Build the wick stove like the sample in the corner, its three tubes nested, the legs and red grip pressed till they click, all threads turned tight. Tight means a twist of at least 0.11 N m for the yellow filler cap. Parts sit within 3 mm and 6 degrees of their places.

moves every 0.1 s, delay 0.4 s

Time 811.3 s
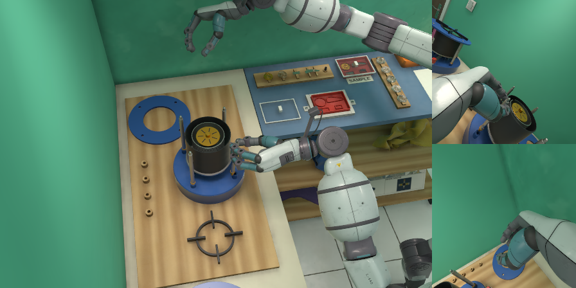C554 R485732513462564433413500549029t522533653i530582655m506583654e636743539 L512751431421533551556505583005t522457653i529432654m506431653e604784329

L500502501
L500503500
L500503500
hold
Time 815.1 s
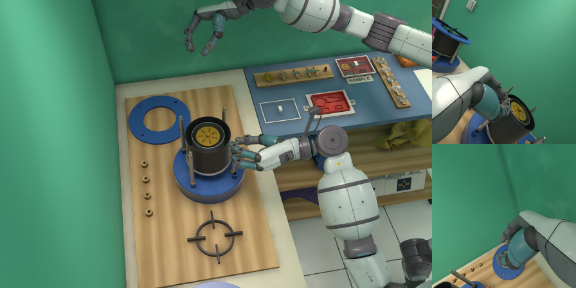C554 R485732513462564433413500549029t522533653i530582655m506583654e636742539 L513751432421532552556505583005t522457653i529432654m506431653e605785331

hold
hold
hold
L499498500
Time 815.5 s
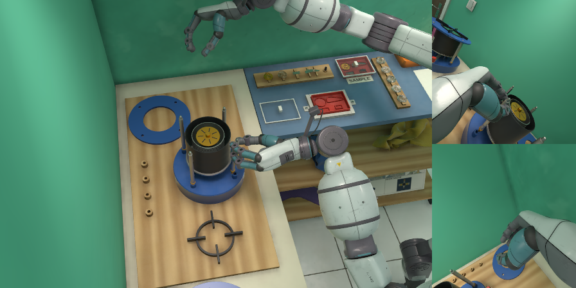C554 R485732513462564433413500549029t522533653i530582655m506583654e636743539 L512751432421532552556505583005t522457653i529432654m506431653e605785331

L499496500499500499500
L500498500
hold
L500502499
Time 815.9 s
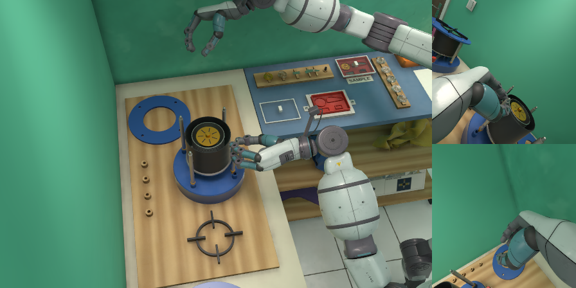C554 R485732513462564433413500549029t522533653i530582655m506583654e636743539 L512751432421533551556505583005t522457653i529432654m506431653e605785331

hold
hold
hold
hold
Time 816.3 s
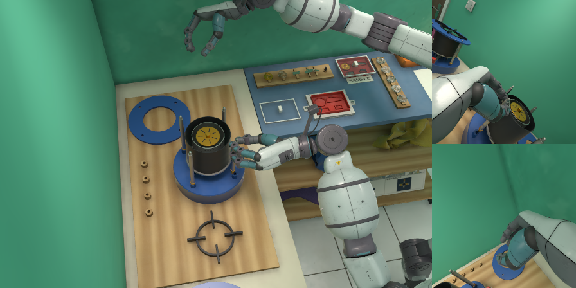C554 R485732513462564433413500549029t522533653i530582655m506583654e636743539 L512750432421534551556505583005t522457653i529432654m506431653e605785331

L500502500
L500503500
L500504500
hold
hold
